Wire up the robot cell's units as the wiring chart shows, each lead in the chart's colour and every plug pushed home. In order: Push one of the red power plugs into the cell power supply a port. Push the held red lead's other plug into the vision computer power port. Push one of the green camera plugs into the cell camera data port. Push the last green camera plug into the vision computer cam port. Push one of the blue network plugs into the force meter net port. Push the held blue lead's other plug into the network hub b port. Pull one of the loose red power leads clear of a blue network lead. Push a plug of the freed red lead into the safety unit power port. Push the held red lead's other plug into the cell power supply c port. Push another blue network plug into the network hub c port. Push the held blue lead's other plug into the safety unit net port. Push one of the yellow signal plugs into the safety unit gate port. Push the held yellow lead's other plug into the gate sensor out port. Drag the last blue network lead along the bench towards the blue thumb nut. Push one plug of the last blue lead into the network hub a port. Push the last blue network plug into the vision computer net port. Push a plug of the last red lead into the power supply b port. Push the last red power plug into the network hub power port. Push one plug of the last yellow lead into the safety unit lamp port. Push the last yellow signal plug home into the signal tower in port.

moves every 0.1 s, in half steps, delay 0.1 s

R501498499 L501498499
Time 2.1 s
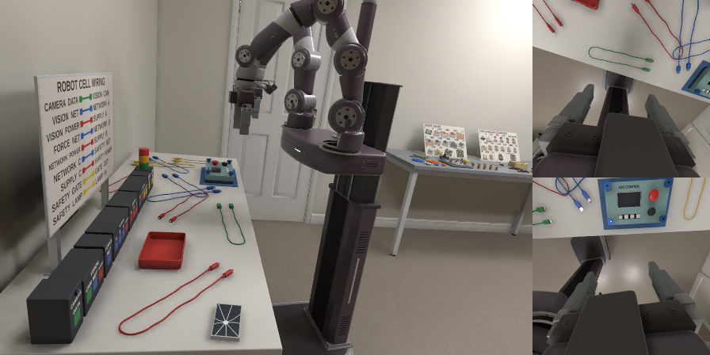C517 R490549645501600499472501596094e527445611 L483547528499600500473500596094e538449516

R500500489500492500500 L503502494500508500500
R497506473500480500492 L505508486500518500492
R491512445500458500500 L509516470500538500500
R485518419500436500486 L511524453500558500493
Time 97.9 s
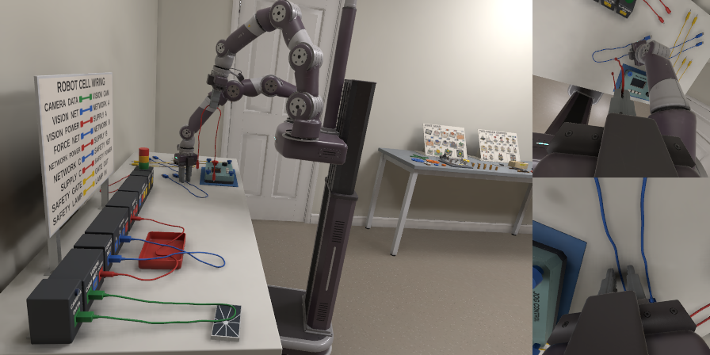C517 R421630624501600500427501432022e466521630 L449539601482598512471484594003e512451562

R503482500 L493498445494510500500
R503464500 L493500437493512502500
R507440504 L493500428492514500500
R516418512500500500506 L492498422492516500500
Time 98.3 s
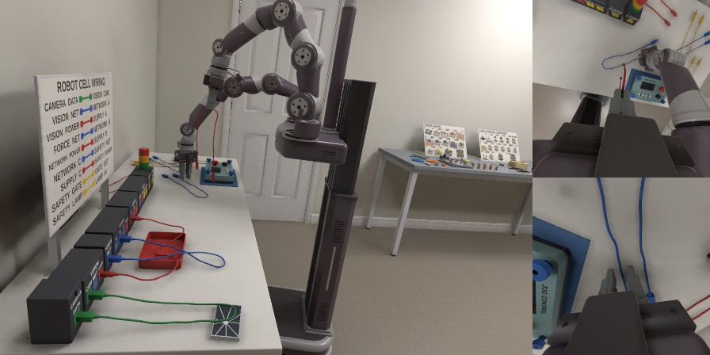C517 R422623624500600500427500432022e467513631 L447539588483598509480488597003e512450558

R531406526 L491498415490516502500
R547402538500500500505 L489500408490516502500
R556404543 L490500407489518500500
R553414543 L489500408489518500500
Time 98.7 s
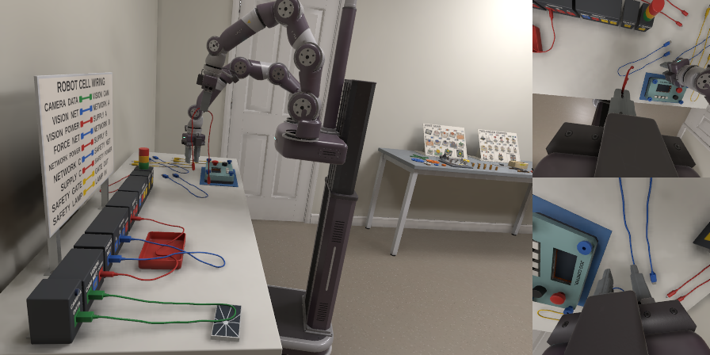C517 R430603631499600500427499432033e474491635 L444539569484598505493493600003e513449552

R541436532 L487500407490518502500
R526458522 L487500407490518502500
R513478509 L489502414490516502500
R506492503501498499503 L490504423492516500500
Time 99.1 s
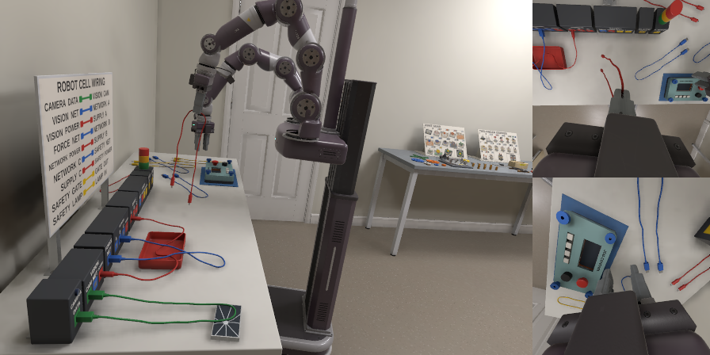C517 R436593636499600500427499432033e480481638 L441540547483599501508500600003e512449547

L494506435493514499500
L498508449493512499500
L500510465494512497500
L502514477496510496500
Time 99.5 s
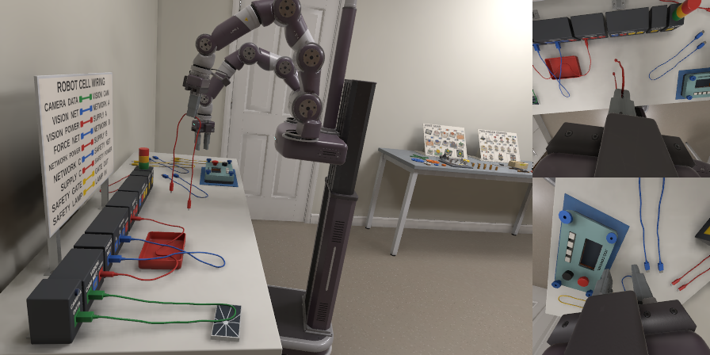C517 R436593636500600500427500431036e480481638 L440541538485599500516503599003e509450544

L505518491497508494500
L509520505498506493500
R501498501 L511524524500506492500
L514524532501504493500
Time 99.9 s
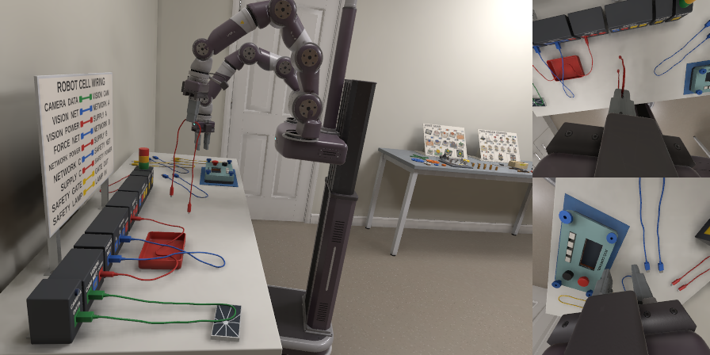C517 R436593636500600500427500431036e480481638 L441546539490599499522503598003e505452544

L509514522501502496500
hold
hold
hold
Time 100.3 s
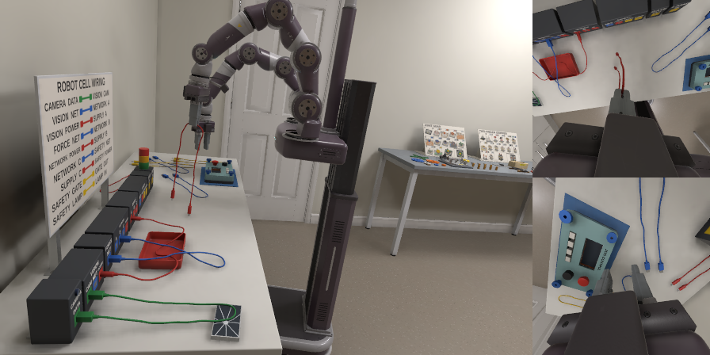C517 R436593636500600500427500431036e480481638 L442548542492600499523502597003e504453545

L503498500
hold
hold
L511514529501500496500
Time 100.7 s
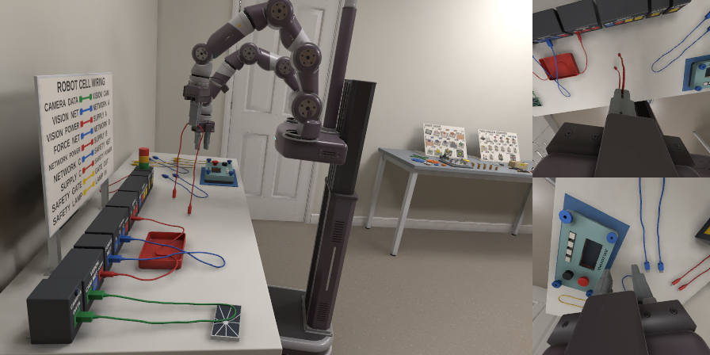C517 R436593636500600500427500431036e480481638 L442548541492600499523502597003e504453545

L518530557501500490500
L521538571501500490500
L522542574502500491500
L522546574
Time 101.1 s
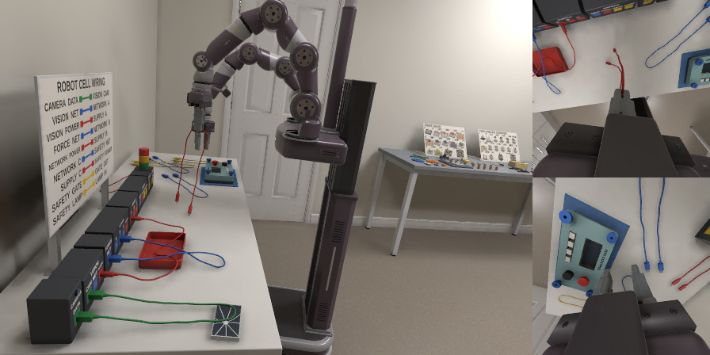C517 R436593636500600500427500431036e480481638 L446558557500600500523500597003e500455550

L520550576501500499500
L520554578
L522558580
L520564578
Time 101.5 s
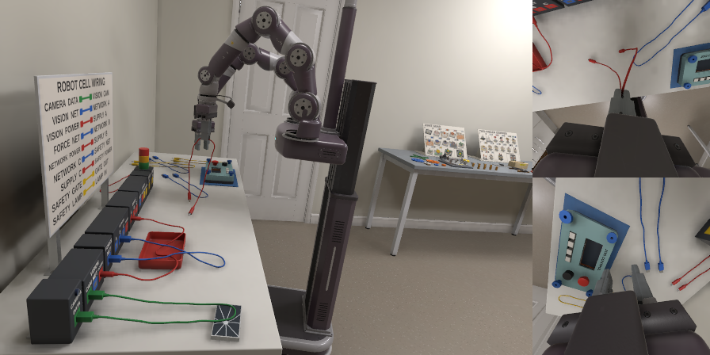C517 R436593636500600500427500431036e480481638 L450569572500600499523501597003e495460559

L520568576
L519572571
L520574567
L518578563
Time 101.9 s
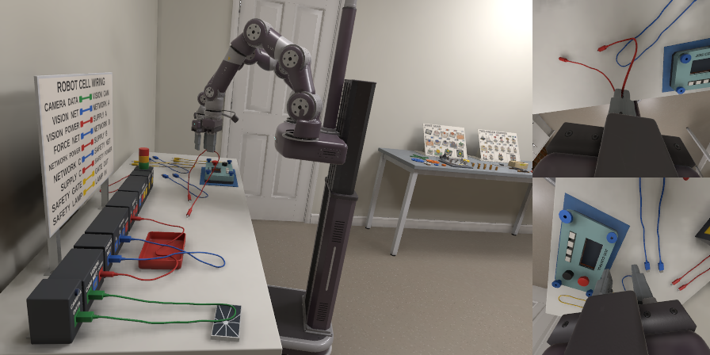C517 R436593636500600500427500431036e480481638 L454585588501600499523501597003e489470571

L515578557
L515578552
L513576548
L512572541
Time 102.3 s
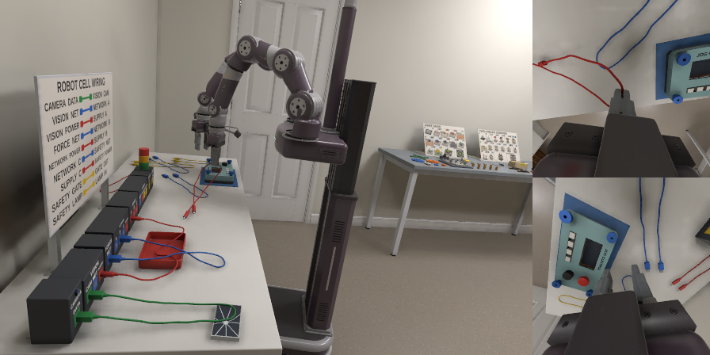C517 R436593636500600500427500431036e480481638 L456602599501600499523500597003e484483581

L509570535
L508566529
L507558525
L508550521
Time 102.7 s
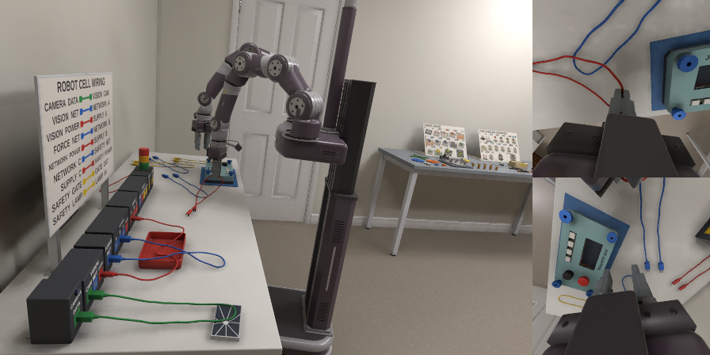C517 R436593636500600500427500431036e480481638 L458616606500600500523500597003e481496588

L506544517
L505534513
L503526508
L503520506
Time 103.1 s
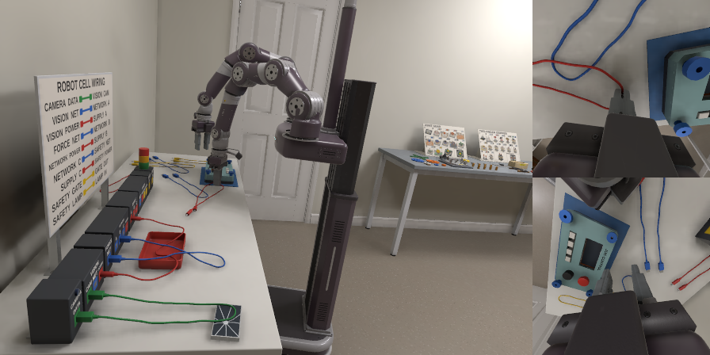C517 R436593636500600500427500431036e480481638 L459625610500600500523500597003e481504592

L503516503
L503510503
L503506503
L501502501
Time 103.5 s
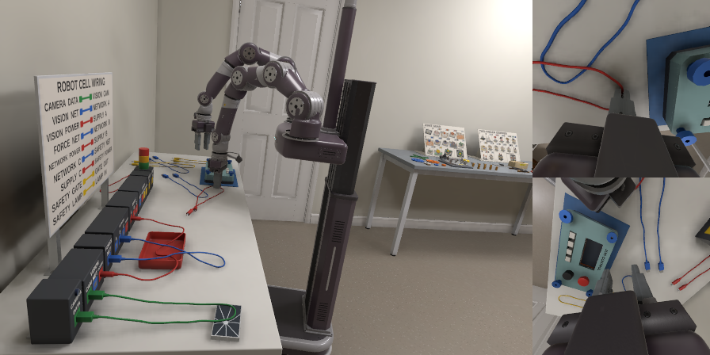C517 R436593636500600500427500431036e480481638 L459628610500600500523500597003e481506593

L501500499
hold
hold
L501498499500500500523
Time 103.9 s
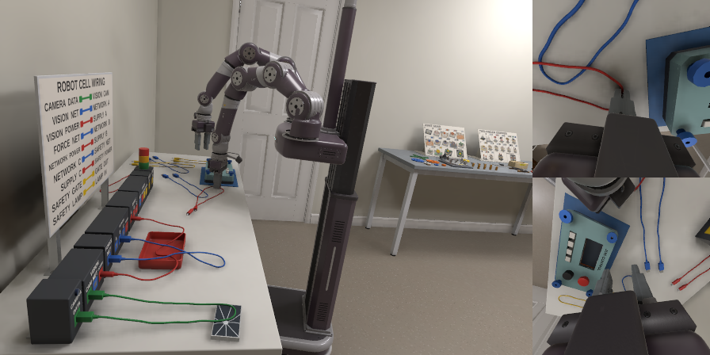C517 R436593636500600500427500431036e480481638 L459628610500600501523499597003e481507593

hold
hold
hold
L501496499
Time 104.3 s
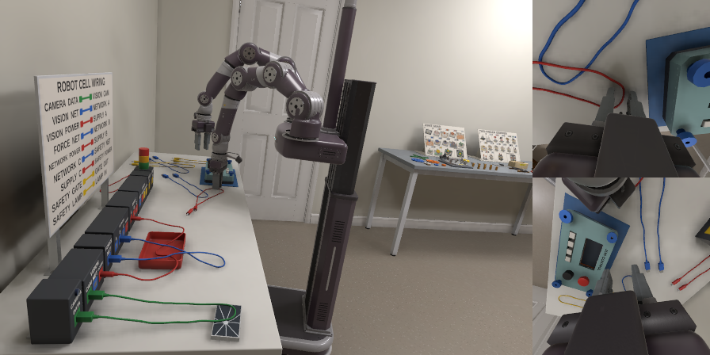C517 R436593636500600500427500431036e480481638 L459628610500600500523499597026e480507593

L501486499
L503474497
L502454491500496500500
R506498497500502500500 L503438481500490500503
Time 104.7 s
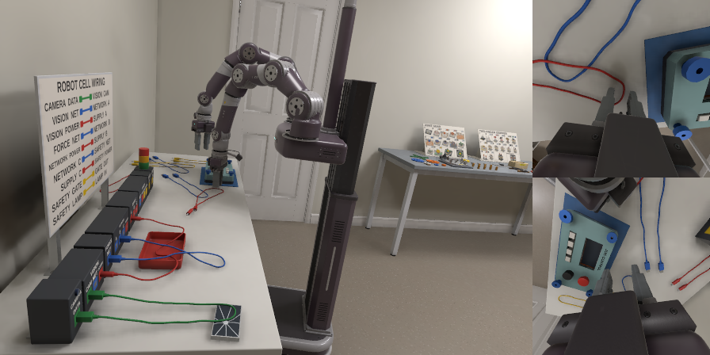C517 R436593636500600500427500431036e480481638 L459622610500600501521499598026e481501591

R514494488500510500500 L505434459500476500500
R529488475500520500500 L506438435500462500500
R550480454500536500500 L508442415499450499500
R570474439500550500500 L510446403499444499500
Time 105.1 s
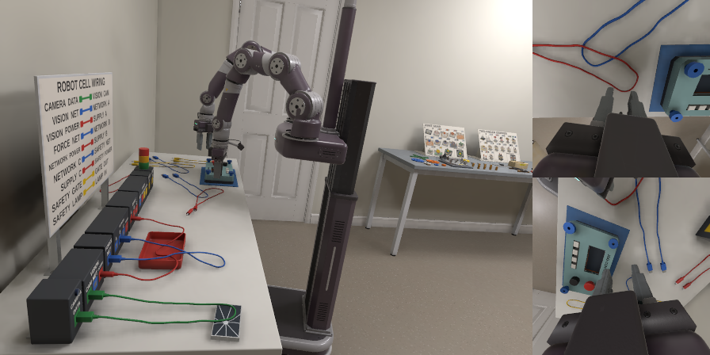C517 R442591631500600500417500444036e484477635 L460609597500600501496499600029e483487582

R583470430500560500500 L510446400497440500500
R589470427499564499500 L511448399499440499504
R586472427499562499500 L510448398499440499500
R578472433499556499500 L508448399497440500500
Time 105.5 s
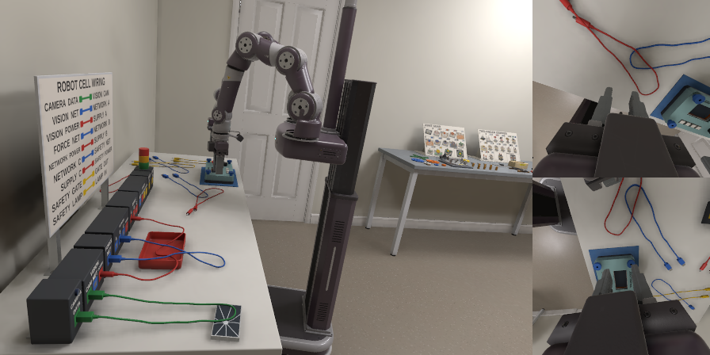C517 R460585616499600501401499486036e495468626 L462598575500600501453499588033e485475566

R559480451497542497500 L508448402497440500500
R540486469497528497500 L508448402499440499503
R519492485499514499500 L510452406499444499500
L508456415496450499500
